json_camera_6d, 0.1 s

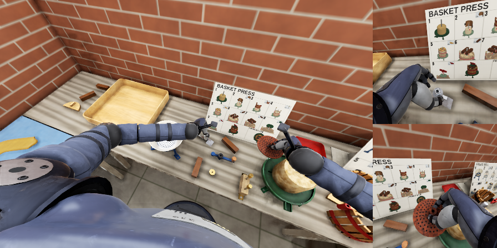R 372 90 602, -20 22 95, 88 -40 28, 7, tips 16 32 124, 15 63 125, 7 45 63, -10 43 56, -22 41 51. L 119 39 795, 47 50 73, 1 82 -57, 27, tips 15 -18 124, 15 -76 125, 6 -44 74, -10 -40 66, -22 -39 59. Base. Head 17 55. Camera 1543, 0 -57 -82
{"right": {"position": [0.372, 0.090, 0.602], "rotation": [-0.439, -0.891, 0.112, 0.875, -0.396, 0.278], "gripper": 0.007, "thumb": [0.016, 0.032, 0.124], "index": [0.015, 0.063, 0.125], "middle": [0.007, 0.045, 0.063], "ring": [-0.010, 0.043, 0.056], "little": [-0.022, 0.041, 0.051]}, "left": {"position": [0.119, 0.039, 0.795], "rotation": [0.883, -0.279, -0.377, 0.013, 0.818, -0.575], "gripper": 0.027, "thumb": [0.015, -0.018, 0.124], "index": [0.015, -0.076, 0.125], "middle": [0.006, -0.044, 0.074], "ring": [-0.010, -0.040, 0.066], "little": [-0.022, -0.039, 0.059]}, "base": [0.000, 0.000, 0.000], "head": [0.297, 0.959]}

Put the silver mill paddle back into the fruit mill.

{"right": {"position": [0.372, 0.090, 0.601], "rotation": [-0.441, -0.891, 0.113, 0.875, -0.397, 0.278], "gripper": 0.000, "thumb": [0.018, 0.043, 0.121], "index": [0.016, 0.053, 0.123], "middle": [0.006, 0.044, 0.063], "ring": [-0.010, 0.043, 0.056], "little": [-0.021, 0.041, 0.051]}, "left": {"position": [0.118, 0.043, 0.800], "rotation": [0.883, -0.282, -0.375, 0.018, 0.818, -0.575], "gripper": 0.027, "thumb": [0.015, -0.018, 0.124], "index": [0.015, -0.076, 0.125], "middle": [0.006, -0.044, 0.074], "ring": [-0.010, -0.041, 0.065], "little": [-0.021, -0.039, 0.059]}, "base": [0.000, 0.000, 0.000], "head": [0.298, 0.959]}
